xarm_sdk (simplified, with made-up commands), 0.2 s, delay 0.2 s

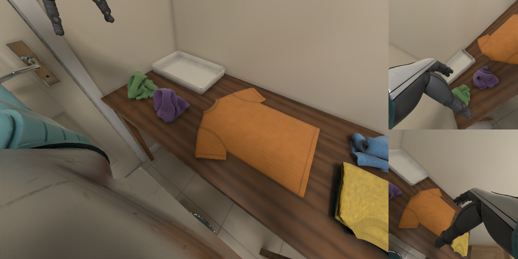R 339 71 1255, 0 -1 -100, 100 0 0, 96, tips 15 -12 123, 21 106 124, 4 106 125. L 319 485 1147, 0 0 -100, -100 0 0, 96, tips 15 12 123, 21 -106 124, 4 -106 125. Base. Head 38 54. Camera 172 48 1244, 47 36 -81, 61 -79 0
right.set_servo_cartesian([339.4, 70.5, 1254.6, -180.0, 0.3, 90.0])
right.set_gripper_position(850)
right.move_thumb(15.0, -12.0, 123.1)
right.move_index(21.2, 105.6, 124.3)
right.move_middle(4.1, 106.3, 125.3)
left.set_servo_cartesian([319.4, 485.0, 1147.4, -179.8, -0.3, -90.1])
left.set_gripper_position(850)
left.move_thumb(15.1, 12.0, 123.1)
left.move_index(21.2, -105.7, 124.2)
left.move_middle(4.1, -106.2, 125.3)
base.move(0.0, 0.0, 0.0)
head.move(37.7, 53.7)

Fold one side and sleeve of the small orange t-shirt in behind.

right.set_servo_cartesian([340.2, 67.0, 1254.8, -179.9, 0.0, 90.0])
left.set_servo_cartesian([320.2, 481.8, 1148.7, -180.0, 0.0, -90.0])
base.move(0.4, -2.7, -0.3)
